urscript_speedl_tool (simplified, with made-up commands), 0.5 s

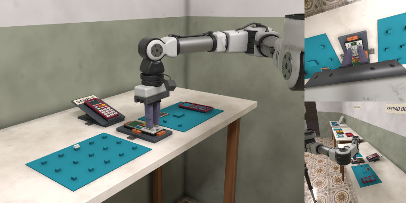R -3 340 914, 0 100 0, -64 0 -77, 20. Base. Camera 386, 0 29 96, 100 1 0

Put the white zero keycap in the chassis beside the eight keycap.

speedl(in_tool([-0.065, 0.139, -0.044, 0.00, 0.00, 0.00]), a=5)
rq_move(208)
set_base([0.000, 0.000, 0.000])
